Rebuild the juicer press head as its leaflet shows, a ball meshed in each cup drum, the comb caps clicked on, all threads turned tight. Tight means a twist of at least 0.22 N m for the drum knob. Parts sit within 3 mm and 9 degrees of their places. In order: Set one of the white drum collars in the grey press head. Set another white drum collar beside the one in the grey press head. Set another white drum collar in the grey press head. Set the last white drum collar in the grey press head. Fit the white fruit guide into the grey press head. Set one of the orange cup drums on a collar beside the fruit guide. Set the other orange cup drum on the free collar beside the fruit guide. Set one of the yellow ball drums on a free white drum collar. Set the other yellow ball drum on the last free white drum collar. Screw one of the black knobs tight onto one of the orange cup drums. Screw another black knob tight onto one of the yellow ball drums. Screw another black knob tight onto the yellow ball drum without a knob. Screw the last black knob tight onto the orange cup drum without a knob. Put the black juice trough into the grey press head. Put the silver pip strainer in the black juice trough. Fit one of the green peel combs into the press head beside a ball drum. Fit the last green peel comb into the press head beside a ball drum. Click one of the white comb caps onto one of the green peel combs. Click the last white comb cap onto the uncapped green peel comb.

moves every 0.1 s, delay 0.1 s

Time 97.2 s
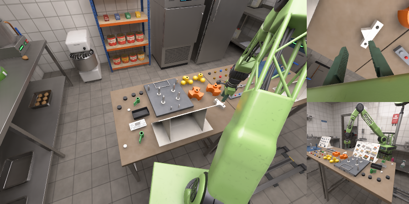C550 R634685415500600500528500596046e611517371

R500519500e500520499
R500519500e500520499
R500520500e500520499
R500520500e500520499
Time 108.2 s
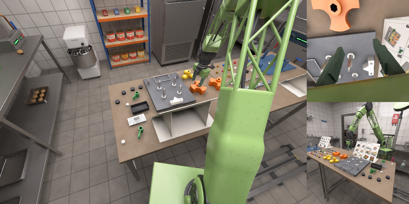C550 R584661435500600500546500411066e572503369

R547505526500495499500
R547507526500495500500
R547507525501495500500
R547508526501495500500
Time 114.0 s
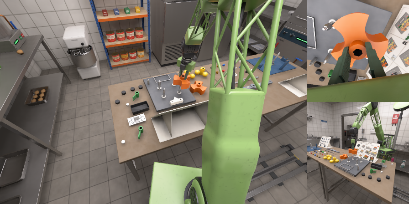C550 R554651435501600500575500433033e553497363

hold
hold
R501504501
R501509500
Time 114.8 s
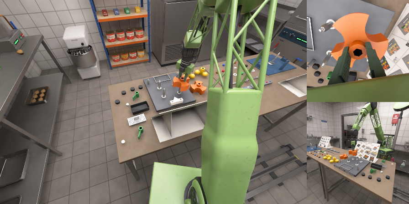C550 R554656435500600500575500433033e553500366

R500509500
R500510500
R500510500
R500510500
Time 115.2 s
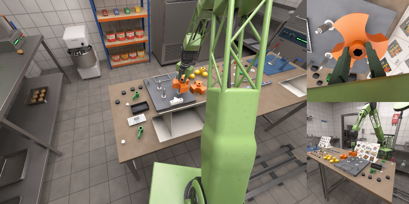C550 R554660435500600500575500433033e553502369

R500509500
R500510500
R500514500
R500518500
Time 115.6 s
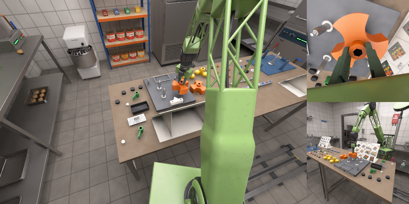C550 R554664435500600500575500433033e553504372

R500519500
R500516500
R500513500
R500510500
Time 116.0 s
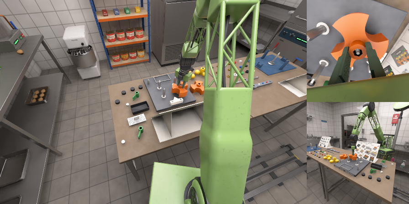C550 R554673435500600500575500433033e553509377

hold
hold
R500501500499500501517
hold
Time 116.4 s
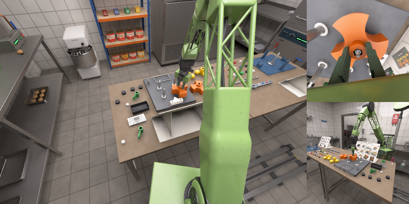C550 R554675435500600500575500433033e553510379

R501501500500500500500
R500500500
R500498500
R500492500
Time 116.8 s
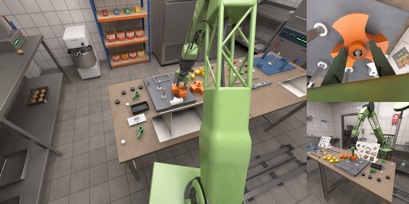C550 R554675435500600500575500433050e554511379

R500484500
R501472501
R505467502500499500500
R522475508500494500500
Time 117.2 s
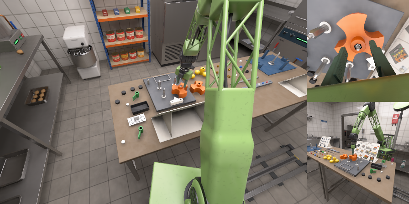C550 R554666435500600500575500434050e554507374

R539490515500488500500
R548503520499486500500
R549508519500486500500
R548513519500485500500
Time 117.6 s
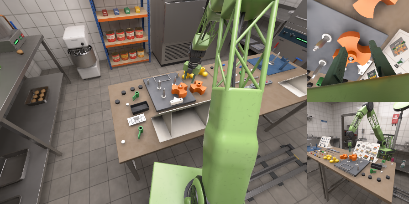C550 R570662442500600499585500447050e562506373

R548514519500486500500
R543514517500487500500
R537513515500489500500
R527510511500492499500
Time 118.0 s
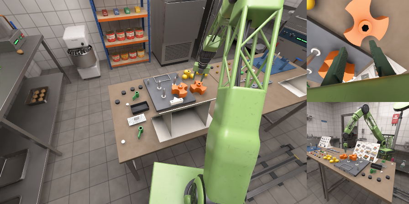C550 R590668449499600499594500465050e575513379

R518507507501495499500
R508503503
R503501501500499500500
hold
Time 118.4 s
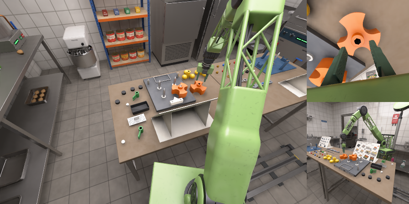C550 R596671452500600500596500471050e581517382

hold
R500508500
R499517500
R499523500
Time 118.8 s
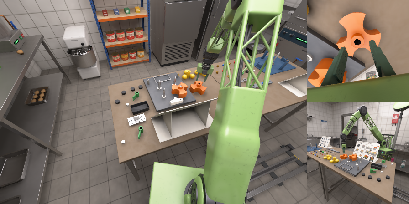C550 R596673452500600499596500472050e581518383

R499523499501500500500
R500521499
R500517500
R500509500
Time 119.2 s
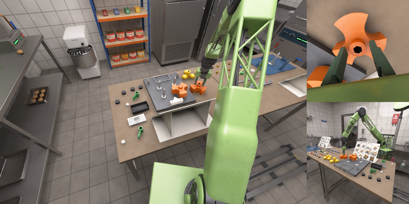C550 R596682452500600500596500472050e582523387

R500503500
hold
hold
R500500500500500500460
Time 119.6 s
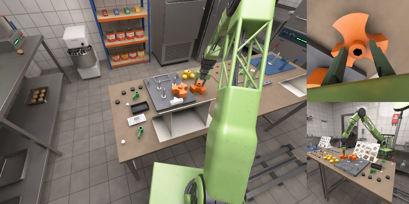C550 R596684452500600500596500472050e582525389

R500500500500500500460
R500500500500500500460
R500500500500500500465
hold
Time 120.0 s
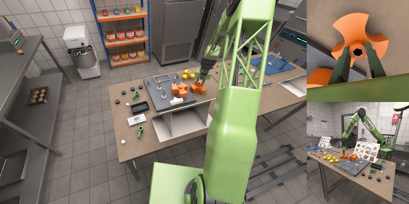C550 R596684452500600500596500472033e582525389

hold
R500499500
R500492500
R500483500
R500470500
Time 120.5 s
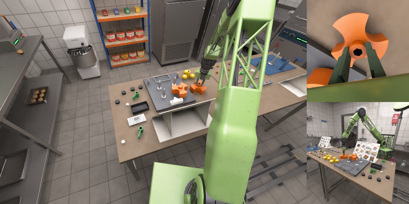C550 R596683452500600500596500472033e582524388

R498460500
R493453497500501500500
R486451494500503500500
R476455491500504500500
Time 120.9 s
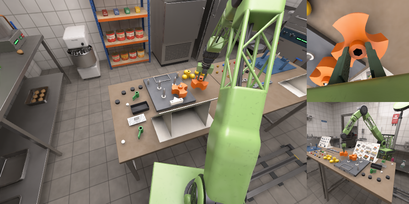C550 R595667451500600500596500471033e579515380

R467461488499505500500
R459469486499507500500
R456476484500508500500
R453482482500508500500
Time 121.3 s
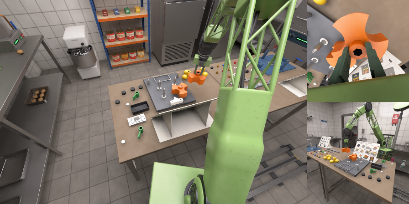C550 R582651447500600500593500464033e570503369

R451487482500508500500
R450492482500508500500
R450496481500508501500
R450498482500508501500
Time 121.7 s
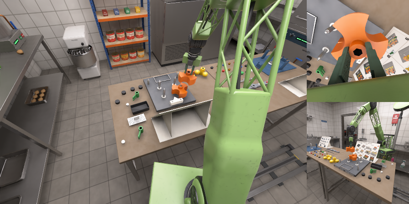C550 R561645439501600500588500452033e558496361

R450501481499509500500
R450504482499509500500
R451506482500508500500
R456507483500507501500
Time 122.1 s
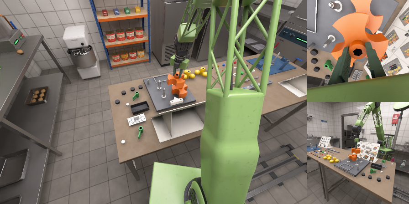C550 R540646431500600500581499441033e545494357

R462509485500506501500
R474509491500505500500
R484508494500503500500
R492504497
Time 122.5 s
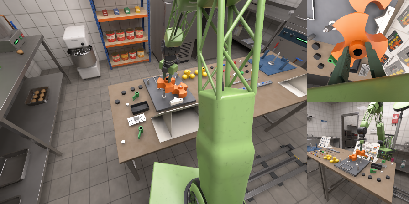C550 R524650425500600500575500434033e536494357

hold
hold
hold
R501505501
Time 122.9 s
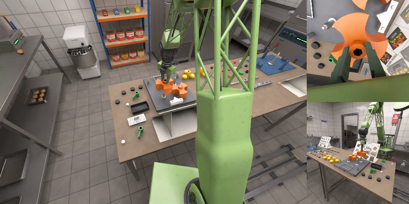C550 R521651424500600500575500433033e534494357

R501510501
R500511501
R500509500
R500509500
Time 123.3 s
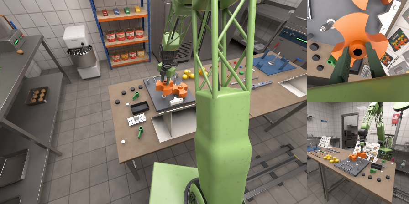C550 R522655424500600500575500433033e534496360

R500509500
R500509499
R500509499
R500510500
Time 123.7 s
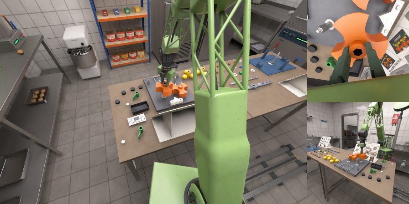C550 R522659424500600500575500434033e534498362

R500510500
R500509500
R500510500
R500514500
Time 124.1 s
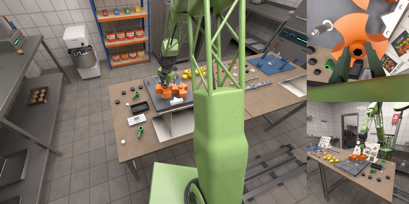C550 R522663424500600500575500433033e533501365

R500518500
R500518500
R500516500
R500513500
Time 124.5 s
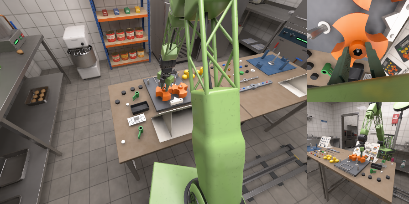C550 R522671424500600500575500433033e532505370

R500510500
hold
R500501500
hold
hold
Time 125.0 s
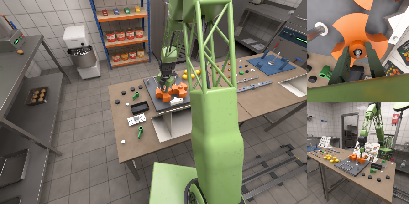C550 R522674424500600500575500433033e531508374

R500499500
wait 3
R500500500500500500517
hold
hold
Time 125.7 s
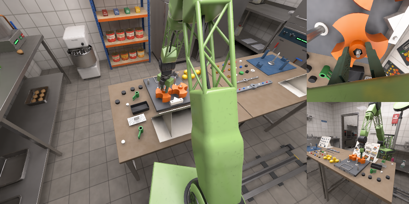C550 R522674424500600500575500433035e531508374

hold
R500497500
R500490500
R502480501
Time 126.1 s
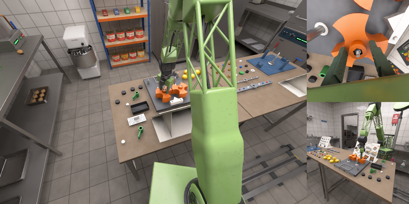C550 R522674424500600500575500433050e531507373

R506470504500499500500
R514469512
R528480524500498500500
R539493534499497500500
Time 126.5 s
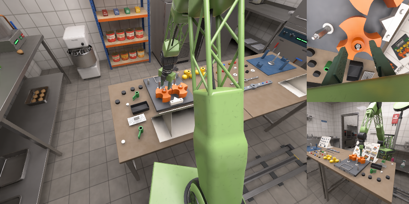C550 R524663427500600500575500434050e535502367

R543500538499497500500
R543501537500497500500
R543501537501496500500
R544503538501496500500
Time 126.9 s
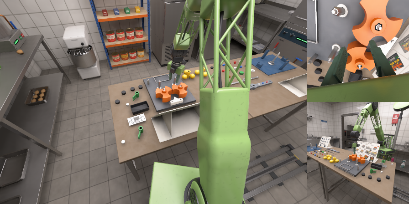C550 R542661442500600499578500438050e546506373

R544504537500497499500
R543505536500497499500
R543505538501496500500
R543505537501496500500
